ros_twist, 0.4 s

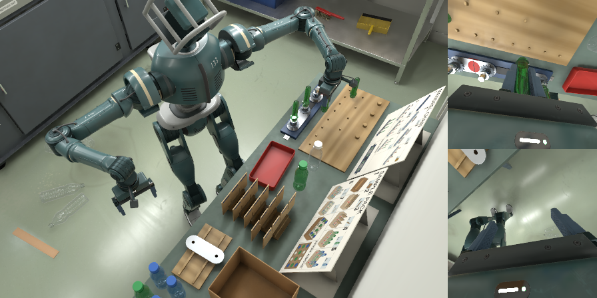R 356 -419 199, 0 0 -100, 0 -100 0, 110. L 354 447 153, -2 0 -100, 35 -94 0, 24. Base. Camera 1091 -471 1350, -52 29 -80, 55 83 -6

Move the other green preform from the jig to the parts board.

right_twist: {linear: {x: 0.000, y: 0.000, z: 0.000}, angular: {x: 0.00, y: 0.00, z: 0.00}}
right_gripper: {position: 0.110}
left_twist: {linear: {x: 0.110, y: -0.065, z: -0.135}, angular: {x: 0.01, y: 0.00, z: -0.02}}
left_gripper: {position: 0.019}
cmd_vel: {linear: {x: 0.000, y: 0.000}, angular: {z: 0.000}}
